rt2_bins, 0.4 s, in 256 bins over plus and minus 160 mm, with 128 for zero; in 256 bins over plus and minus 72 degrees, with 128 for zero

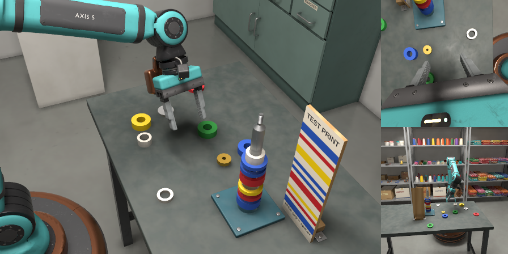R 529 -171 138, 0 -45 -89, -100 0 0, 73. Camera 119 -851 812, 39 64 -66, 85 -52 1

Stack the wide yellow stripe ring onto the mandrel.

0 112 196 99 128 128 128 86
